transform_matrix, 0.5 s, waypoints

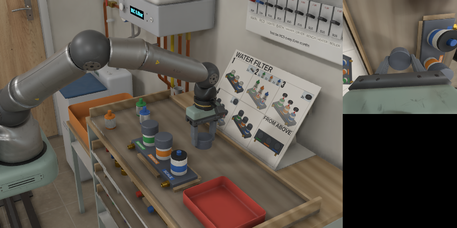R 562 -271 92, 0 0 -100, -100 -1 0, 57. Camera -64 -1145 752, 44 76 -47, 86 -50 0
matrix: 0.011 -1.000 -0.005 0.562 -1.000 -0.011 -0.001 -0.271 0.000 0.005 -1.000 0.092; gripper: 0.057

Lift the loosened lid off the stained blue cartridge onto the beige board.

matrix: 0.003 -1.000 -0.001 0.564 -1.000 -0.003 0.000 -0.270 0.000 0.001 -1.000 0.034; gripper: 0.047
